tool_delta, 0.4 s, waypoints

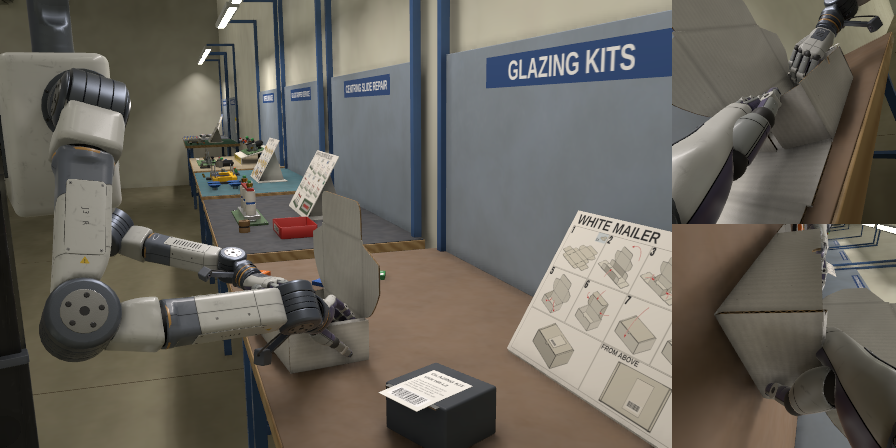R 6 445 1134, 64 69 34, -34 -14 93, 5, tips 22 37 125, 22 55 123, 5 58 124, -13 60 121, -27 62 109. L -142 474 1362, 35 80 -49, -65 58 50, 27, tips 50 -105 74, 27 -141 100, 4 -153 102, -18 -145 98, -40 -123 86. Base. Camera 480, -1 18 98, 100 3 0

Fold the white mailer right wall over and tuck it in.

R520498512494506512495t500499500i500501500m500501500r500501500l500501500 L498505510496502498502t501502503i500497496m500500500r497510510l500501501 B500500500
